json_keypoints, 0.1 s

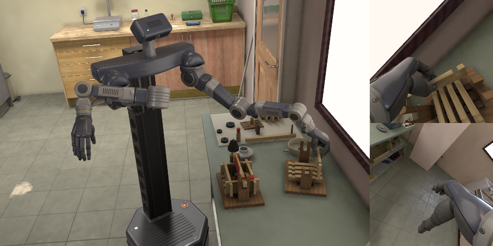R 322 -440 1151, 0 0 -100, 85 -53 0, 96, tips 15 -12 123, 21 106 124, 4 106 125, -13 107 122, -28 104 102. L 683 505 930, 3 -4 -100, -69 -72 0, 6, tips 15 -36 124, 23 -56 126, 7 -57 125, -11 -42 56, -22 -42 51. Base. Camera 1590 -725 1908, -76 44 -48, 53 85 -7
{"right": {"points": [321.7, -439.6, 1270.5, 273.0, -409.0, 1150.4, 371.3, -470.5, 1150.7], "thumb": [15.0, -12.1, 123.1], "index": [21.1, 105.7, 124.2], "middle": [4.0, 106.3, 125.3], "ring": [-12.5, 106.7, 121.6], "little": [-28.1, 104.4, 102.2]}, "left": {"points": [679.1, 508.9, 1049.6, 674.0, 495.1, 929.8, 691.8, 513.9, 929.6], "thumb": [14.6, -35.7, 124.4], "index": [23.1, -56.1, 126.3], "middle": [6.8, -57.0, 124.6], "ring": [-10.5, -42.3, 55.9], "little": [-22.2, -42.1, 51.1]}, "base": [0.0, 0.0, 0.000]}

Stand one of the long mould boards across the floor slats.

{"right": {"points": [321.5, -439.5, 1270.7, 272.8, -408.8, 1150.5, 371.2, -470.3, 1150.9]}, "left": {"points": [678.0, 508.9, 1029.8, 676.2, 497.6, 910.0, 689.9, 512.1, 910.1], "thumb": [17.9, -59.6, 114.9], "index": [20.8, -42.7, 120.8], "middle": [5.6, -47.6, 119.9], "ring": [-10.3, -42.2, 55.9], "little": [-21.8, -42.1, 51.2]}}
